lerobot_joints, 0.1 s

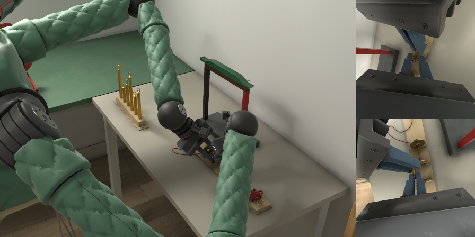R joints 38 53 -37 121 -95 88 -38, 643 -228 67, -1 46 -89, 100 2 -1, 6. L joints 100 10 -114 119 -135 68 38, 637 -197 65, 59 -24 -77, -81 -14 -57, 20. Torso joints 607. Camera 4 -1129 938, 40 74 -55, 88 -48 0
{"right_j1.pos": 37.6, "right_j2.pos": 52.9, "right_j3.pos": -36.7, "right_j4.pos": 120.8, "right_j5.pos": -94.6, "right_j6.pos": 88.5, "right_j7.pos": -38.3, "right_grip.pos": 6, "left_j1.pos": 100.3, "left_j2.pos": 9.9, "left_j3.pos": -114.1, "left_j4.pos": 118.7, "left_j5.pos": -135.2, "left_j6.pos": 68.5, "left_j7.pos": 38.1, "left_grip.pos": 18, "t1.pos": 606.9}

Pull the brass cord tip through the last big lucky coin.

{"right_j1.pos": 37.6, "right_j2.pos": 52.9, "right_j3.pos": -36.7, "right_j4.pos": 120.8, "right_j5.pos": -94.6, "right_j6.pos": 88.5, "right_j7.pos": -38.3, "right_grip.pos": 0, "left_j1.pos": 100.1, "left_j2.pos": 10.2, "left_j3.pos": -114.1, "left_j4.pos": 119.0, "left_j5.pos": -135.9, "left_j6.pos": 68.3, "left_j7.pos": 38.5, "left_grip.pos": 0, "t1.pos": 606.9}
